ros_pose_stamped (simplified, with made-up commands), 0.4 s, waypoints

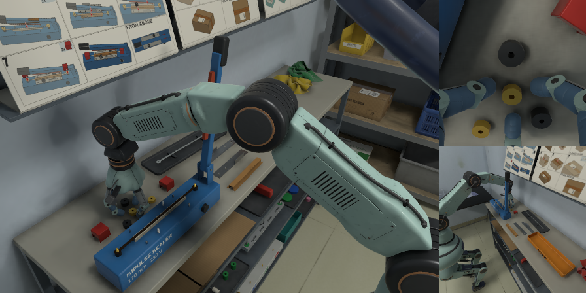R 593 115 860, 0 -1 -100, 100 -1 0, 39, tips 0 -27 147, 24 14 147, -24 14 147. Base. Camera 51 494 1489, 47 -68 -57, -82 -58 1
pose: {position: {x: 0.5933, y: 0.1150, z: 0.8603}, orientation: {x: 0.712, y: 0.702, z: -0.006, w: 0.004}}
gripper: {position: 0.0392}
thumb: {thumb_x: 0.0000, thumb_y: -0.0272, thumb_z: 0.1467}
index: {index_x: 0.0242, index_y: 0.0142, index_z: 0.1467}
middle: {middle_x: -0.0237, middle_y: 0.0139, middle_z: 0.1466}
base: {forward: 0.0000, left: 0.0000, turn_left: 0.000}

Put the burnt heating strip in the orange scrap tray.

pose: {position: {x: 0.5634, y: 0.1169, z: 0.9241}, orientation: {x: 0.712, y: 0.703, z: -0.005, w: 0.005}}
gripper: {position: 0.0388}
thumb: {thumb_x: 0.0000, thumb_y: -0.0269, thumb_z: 0.1466}
index: {index_x: 0.0245, index_y: 0.0138, index_z: 0.1473}
middle: {middle_x: -0.0237, middle_y: 0.0143, middle_z: 0.1466}
base: {forward: -0.0001, left: 0.0000, turn_left: 0.000}
